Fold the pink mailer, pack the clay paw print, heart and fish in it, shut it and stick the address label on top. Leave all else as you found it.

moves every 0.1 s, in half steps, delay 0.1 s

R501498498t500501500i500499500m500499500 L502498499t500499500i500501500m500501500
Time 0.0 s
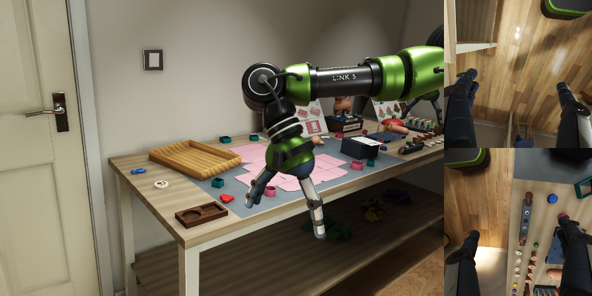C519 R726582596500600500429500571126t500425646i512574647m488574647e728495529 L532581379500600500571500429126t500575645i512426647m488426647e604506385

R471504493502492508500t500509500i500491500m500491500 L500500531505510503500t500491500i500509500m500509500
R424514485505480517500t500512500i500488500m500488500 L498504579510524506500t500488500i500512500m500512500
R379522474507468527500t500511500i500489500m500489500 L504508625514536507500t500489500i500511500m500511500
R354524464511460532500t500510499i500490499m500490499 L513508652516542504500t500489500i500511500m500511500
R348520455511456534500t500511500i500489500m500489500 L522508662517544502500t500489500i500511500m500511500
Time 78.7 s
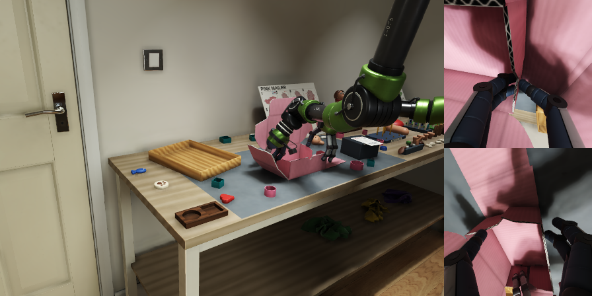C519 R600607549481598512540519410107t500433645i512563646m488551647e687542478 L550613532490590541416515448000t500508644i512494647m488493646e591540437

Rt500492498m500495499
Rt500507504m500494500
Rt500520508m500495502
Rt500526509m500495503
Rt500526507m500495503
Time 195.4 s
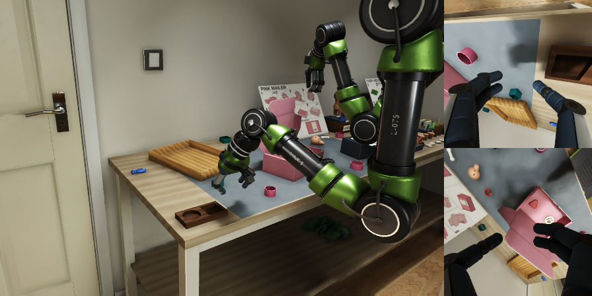C519 R585549559496598517508517402045t500468630i512530631m488530631e627570504 L510608460503587548412525459050t500534645i512466646m488467647e588583390

B501509510
B503519519
B506535532
B508546539
B509549540
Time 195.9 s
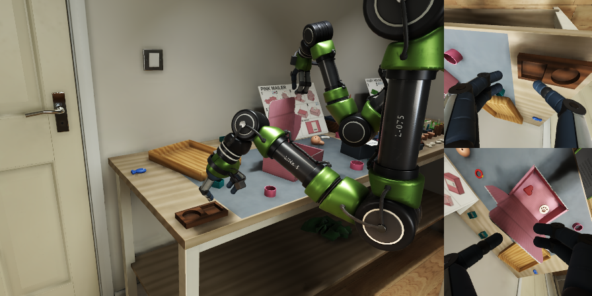C519 R568550551493599515515516402045t500468630i512530631m488530631e611570496 L500606446497588547415523452050t500534645i512466646m488467647e580583379

B507541534
B504525521
B502511510
B504512512
B509525524
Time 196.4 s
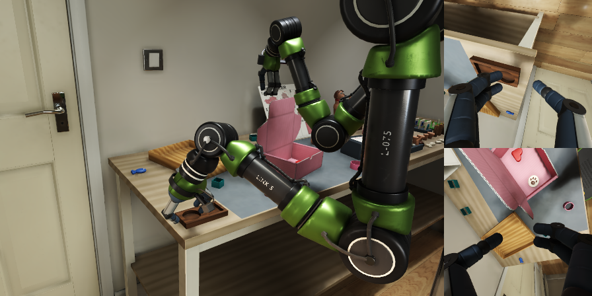C519 R541549533492598516524517404045t500468630i512530631m488530631e588570483 L483607423494588548420524445050t500534645i512466646m488467647e569583364

B513539536
B516547541
B515545539
B512535529
B505517515
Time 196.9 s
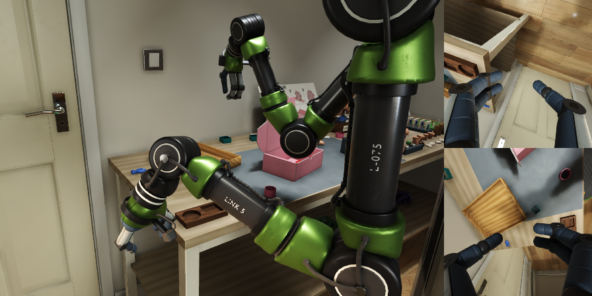C519 R503549509491599515537517409045t500468630i512530631m488530631e561570468 L461608392488588547428525435050t500534645i512466646m488467647e557583348

B503508509
B508514517
B516529530
B521541539
B523544541
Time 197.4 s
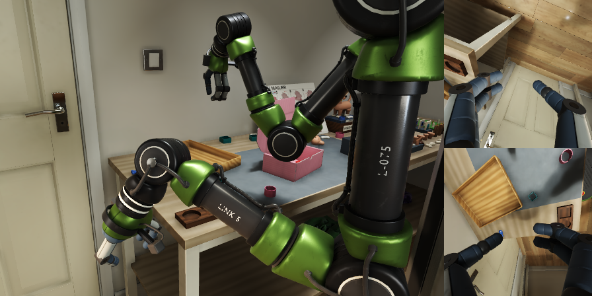C519 R489549499488599512543516411045t500468630i512530631m488530631e546570459 L455606379483588544433523430050t500534645i512466646m488467647e551583338

B520539536
B514526524
B505510510
hold
hold
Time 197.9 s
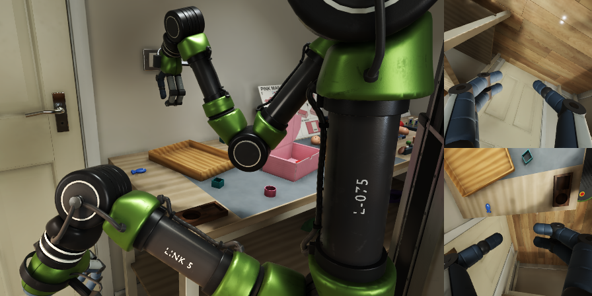C519 R463549476489598513552517416045t500468630i512530631m488530631e523570443 L440607354480588544440525424050t500534645i512466646m488467647e541583323

hold
hold
hold
hold
hold
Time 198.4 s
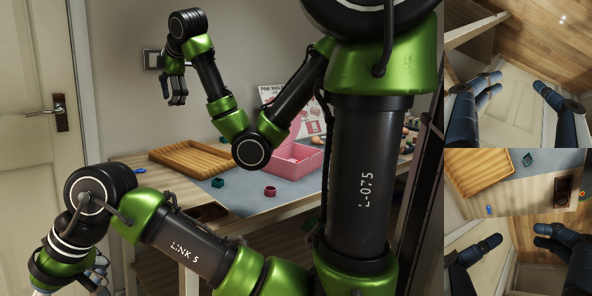C519 R464549477488599513551517416045t500468630i512530631m488530631e524570443 L441608355480588544440524424050t500534645i512466646m488467647e541583324

hold
hold
hold
hold
hold
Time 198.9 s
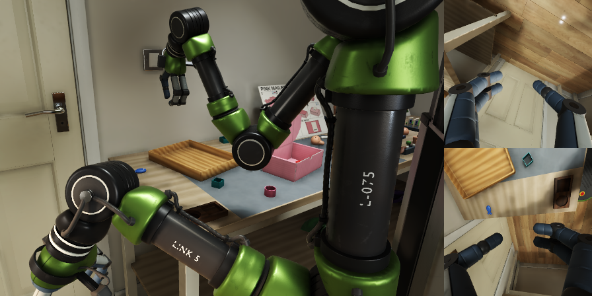C519 R464549478488599512551517416045t500468630i512530631m488530631e524570443 L441607355480588544440524424050t500534645i512466646m488467647e542583324

R499504502
R484534525498502499500
R464570551495502497500
R448598569495504495500
R440612578495504495500
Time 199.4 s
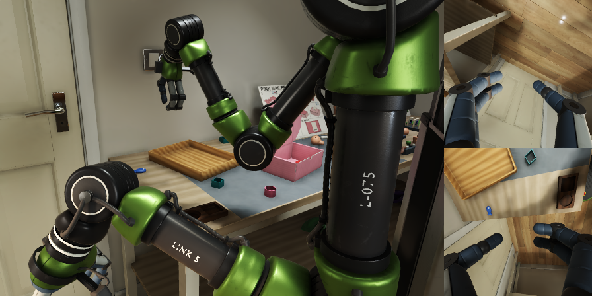C519 R461555482490599511551515415045t500468630i512530631m488530631e525571444 L441607355480588544440524424050t500534645i512466646m488467647e541583324

R438616580495504495500
R436616581493504496500
R436616581493504496500
R436616581493506498500
R436616581495506497500
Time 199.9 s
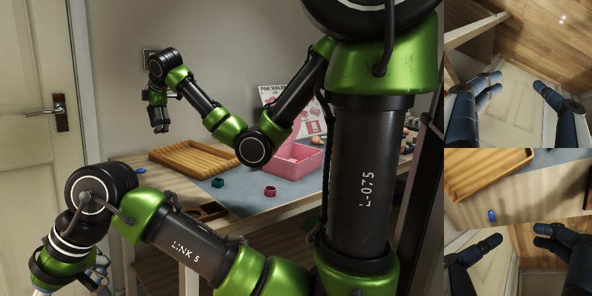C519 R448578498495600506549508413045t500468630i512530631m488530631e527571449 L441607355480588544440524424050t500534645i512466646m488467647e542583324

R436616581495504497500
R436616581495504495500
R436614581495504495500
R438612580495504497500
R442606577495504497500
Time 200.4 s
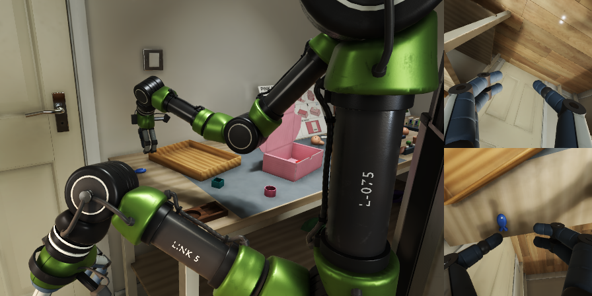C519 R436600512499600502546503412045t500468630i512530631m488530631e520564456 L441607355480588544440524424050t500534645i512466646m488467647e542583324

R457578557
R477544531
hold
hold
hold
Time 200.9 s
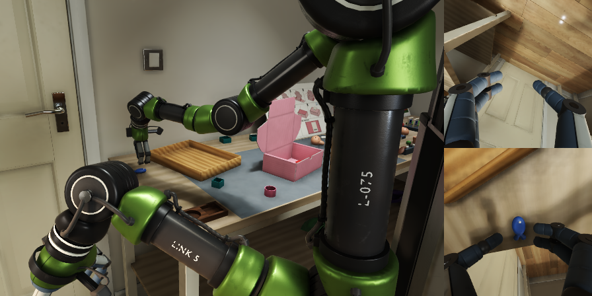C519 R428614523500600500545500411045t500468630i512530631m488530631e511554464 L441607355480588544440524424050t500534645i512466646m488467647e542583324

hold
R498514492500508500500
R496528485500512500500
R496534485500512500500
R499532488
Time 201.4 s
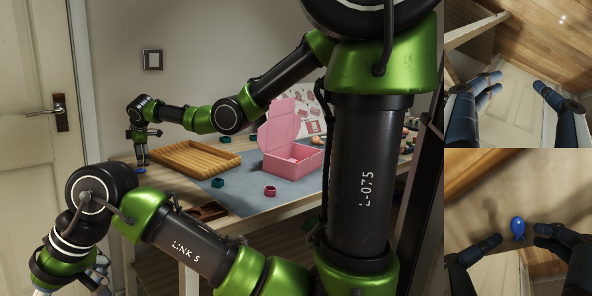C519 R428617522500600500541500409045t500468630i512530631m488530631e511553464 L441607355480588544440524424050t500534645i512466646m488467647e542583324

R501528496
R501528498
R502526499
R502524499
hold
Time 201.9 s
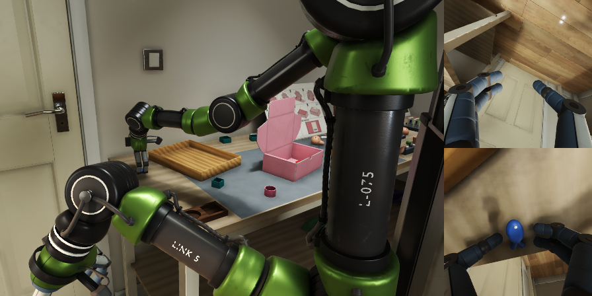C519 R427623521500600500539500408045t500468630i512530631m488530631e509552464 L441607355480588544440524424050t500534645i512466646m488467647e542583324

R501508498
hold
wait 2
R503502497t500509500i500491500m500492500
R505504497t500512500i500488500m500488500
Rt500512500i500488500m500488500
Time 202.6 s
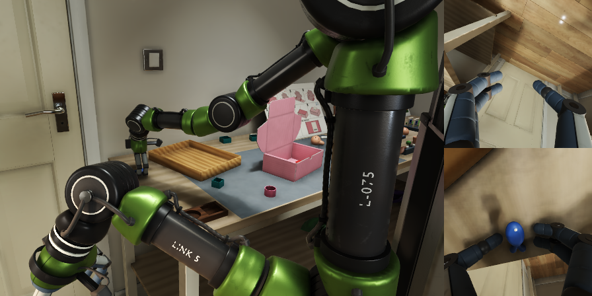C519 R427625521500600500539500408042t500470630i512529631m488529631e509552464 L441607355480588544440524424050t500534645i512466646m488467647e542583324

Rt500512500i500488500m500488500
Rt500501499i500499499m500499499
Rt500502498i500498498m500500499
Rt500503497m500500498
Rt500504498i500497498m500498499
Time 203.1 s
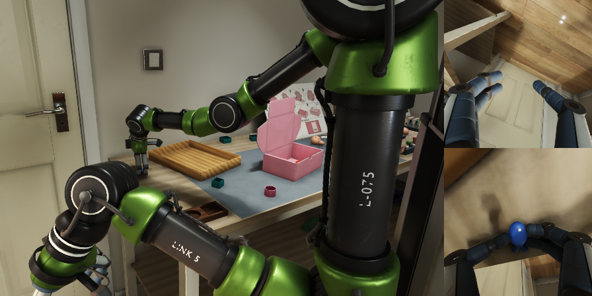C519 R427625521500600500539501408022t500480629i512519631m488519630e509552464 L441607355480588544440524424050t500534645i512466646m488467647e542583324

R504500499t500504499i500497499
R504496499
R504490499
R504484499
R502476499
R501472498
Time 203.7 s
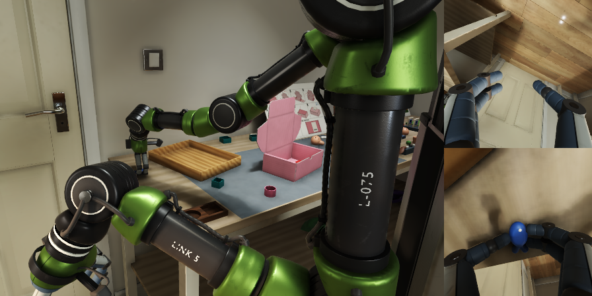C519 R428624521500600500539500408021t500481628i512519630m488518630e509552463 L441607355480588544440524424050t500534645i512466646m488467647e542583324

R501470498
R501466498
R502466499
R502474499
R502484499
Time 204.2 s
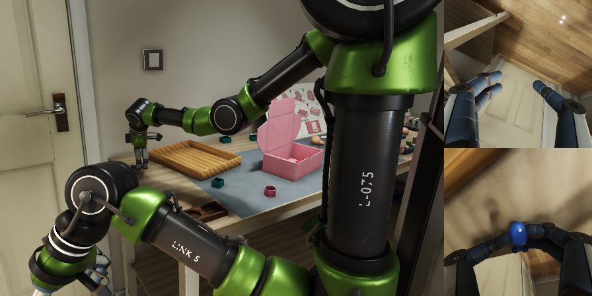C519 R428619521500600500539500408021t500481629i512519630m488518630e510554463 L441607355480588544440524424050t500534645i512466646m488467647e542583324

hold
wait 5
R504498499
hold
hold
hold
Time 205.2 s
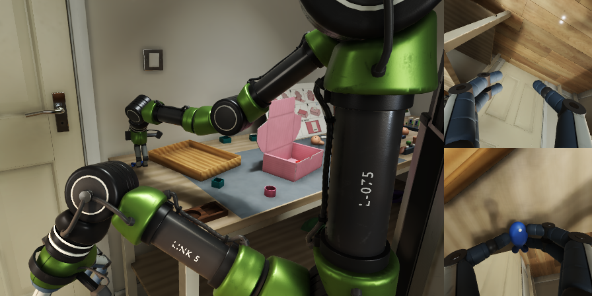C519 R428617521500600500539500408021t500481629i512519630m488518630e511554463 L441607355480588544440524424050t500534645i512466646m488467647e542583324

R515476486500502500500
R528454474502506501500
R538438463503508503500
R545432457503510505500
R558438445506514507500
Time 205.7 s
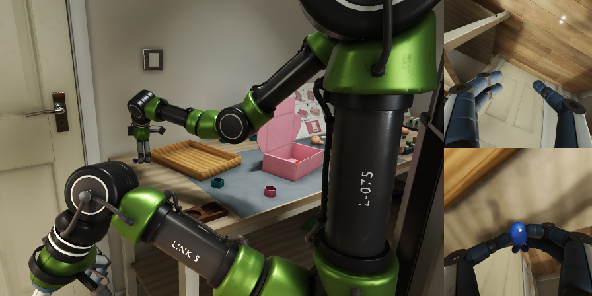C519 R432611517499600501537502407021t500481629i512519630m488518630e514559460 L441607355480588544440524424050t500534645i512466646m488467647e542583324

R573444431506518507500
R585450422506520509500
R590452417506522509500
R591454414506522509500
R593454414506524509500
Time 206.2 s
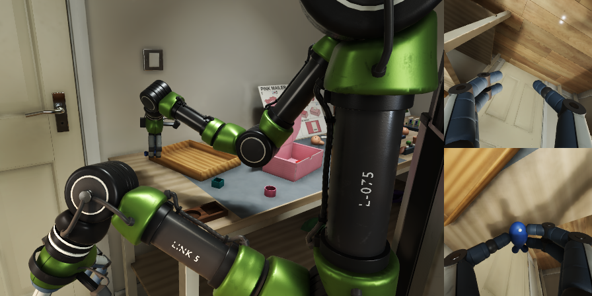C519 R446600503493600506525508403021t500481629i512519630m488518630e528571450 L441607355480588544440524424050t500534645i512466646m488467647e542583324

R593458414505524511500
R595460413505524511500
R595464411505522511500
R595464411505522511500
R596466411505524511500
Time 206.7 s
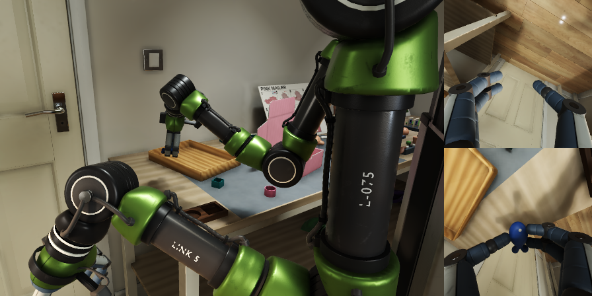C519 R464592486486598512508513401021t500481629i512519630m488518630e544579439 L441607355480588544440524424050t500534645i512466646m488467647e541583324

R595468413505524511500
R588476419505522511500
R578486428503518510500
R553494451502512508500
R530500473
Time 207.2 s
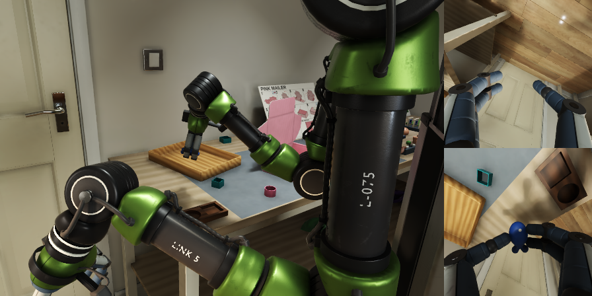C519 R481587470480596518493517402021t500481629i512519630m488518630e560583431 L441607355480588544440524424050t500534645i512466646m488467647e541583324

hold
hold
hold
R502498499
L502492499496504499500
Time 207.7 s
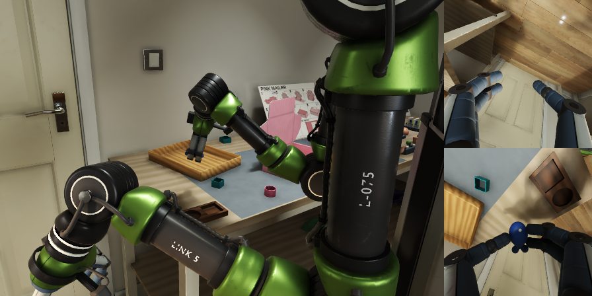C519 R484587468480596518491517402021t500481629i512519630m488518630e565584430 L441607355480588544440524424050t500534645i512466646m488467647e541583324

L501458502474520494500
L500418506448538491500
L498388509427548482500
L499382511422546477500
L501408510439532481500
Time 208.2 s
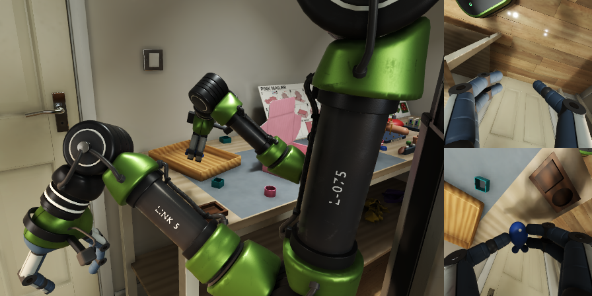C519 R484587468480596519491517402021t500481629i512519630m488518630e564584431 L441596355491598520427508432050t500534645i512466646m488467647e530584327

L504444507
L507476502486506493500
Rt500503499i500496498
hold
hold
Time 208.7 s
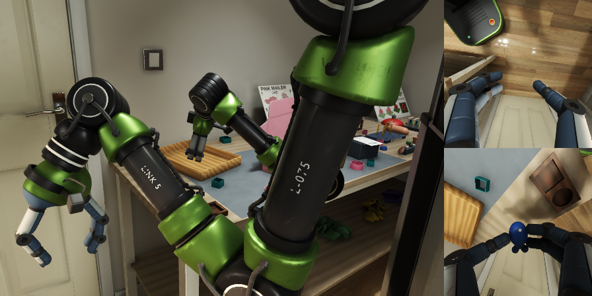C519 R484587468480596518491517402021t500481629i512519630m488518630e564584430 L441587356500600500420500440050t500534645i512466646m488467647e517582334

L500500500
R500500500
R502500499e504490499 Le505490497
Re510482499 Le511482495
Re516472498 L502500499e516474492
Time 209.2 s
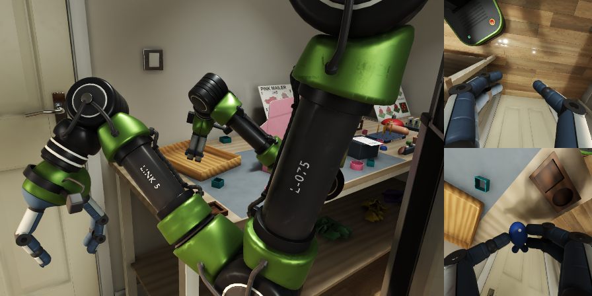C519 R483587468480596518491517402021t500481629i512519630m488518630e565584430 L441587356500600500420500439050t500534645i512466646m488467647e517582334

Re520464497 Le520466489
R502502499e522458496 L502502499e524460488
Re524452496 Le526454487
Re526448497 Le526452487
Re524446496 Le526450487
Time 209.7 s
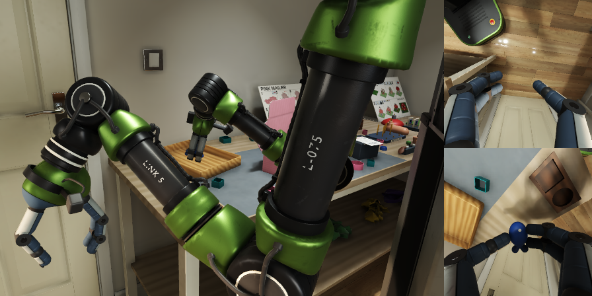C519 R483587468480596518491517402021t500481629i512519630m488518630e569576430 L441587356500600500420500440050t500534645i512466646m488467647e521576332

Re522446496 Le524448488
Re522444496 Le522448488
R502498499e518446497 Le520448489
Re516450498 L502498499e518452491
Re512458499 Le514460492
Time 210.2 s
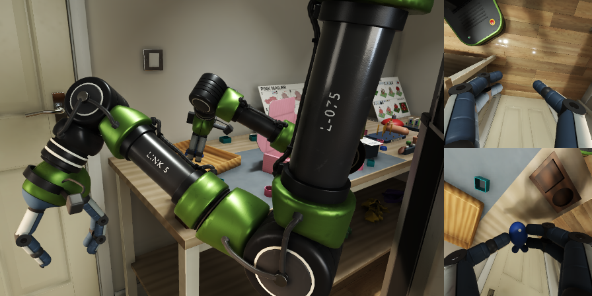C519 R483587468480596518491517402021t500481629i512519630m488518630e573566429 L441587356500600500420500439050t500534645i512466646m488467647e525565330

R504498499e508466500 Le511468495
Re506476498
R501496498
hold
hold
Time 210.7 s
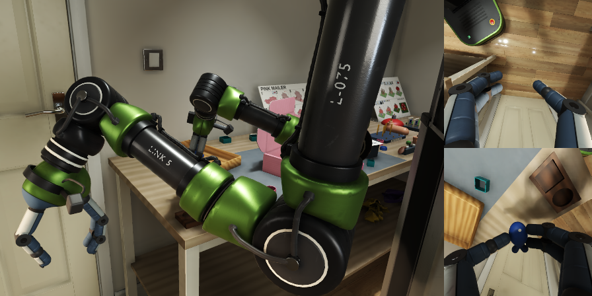C519 R484587468480596518491517402021t500481629i512519630m488518630e576559429 L441587356500600500420500440050t500534645i512466646m488467647e528559329

R502498499
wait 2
B499498499
B494490493
L504496499 B486476483
B479463475
B474456471
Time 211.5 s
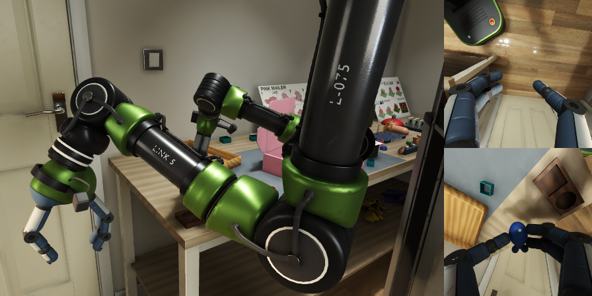C519 R488587472481596520489518402021t500481629i512519630m488518630e581559432 L443588361501600501419501441050t500534645i512466646m488467647e531559333

B474456470
B478463474
B485475482
B493489492
B496491493
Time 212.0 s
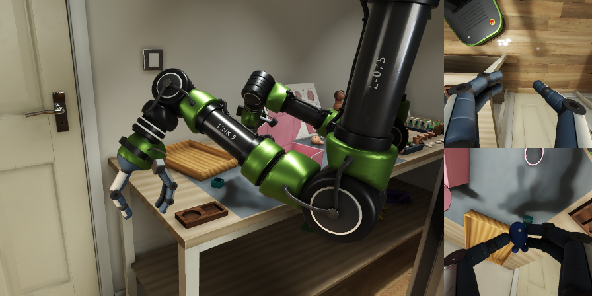C519 R521587496481596520479516404021t500481629i512519630m488518630e606559445 L465586390499600500414499449050t500534645i512466646m488467647e546559351

B492480486
B485464476
B480454471
B479452469
B482457473
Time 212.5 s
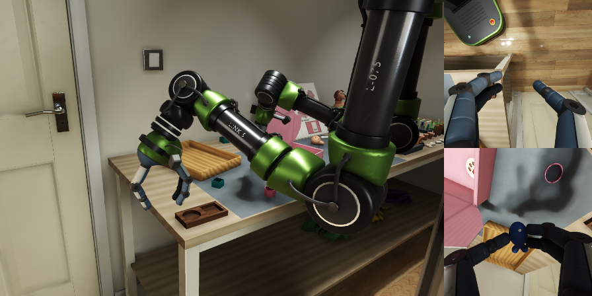C519 R536587508484596522473517405021t500481629i512519630m488518630e621559453 L474587405501600501411501455050t500534645i512466646m488467647e556559363

B487469480
B494485490
B497492494
R490498492501502498500 B495483488
B490466479
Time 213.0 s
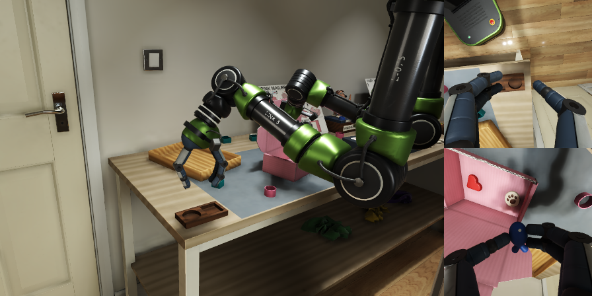C519 R558587522485596523467517407021t500481629i512519630m488518630e637559462 L489587424500600500408500461050t500534645i512466646m488467647e566559376

B487454472
B485449469
B486453471
B490464479
B495482489
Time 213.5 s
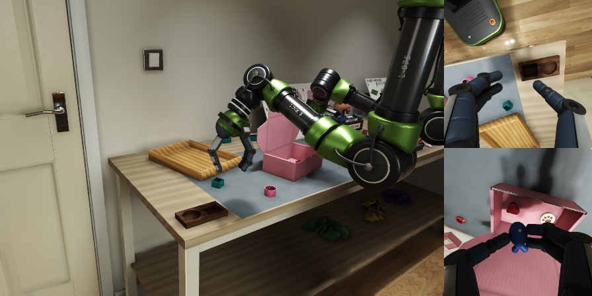C519 R590587543487596524457516411021t500481629i512519630m488518630e661559473 L512586452499600500405499470050t500534645i512466646m488467647e582559395

B498492494
B498486490
B496470481
B493456474
B491449470
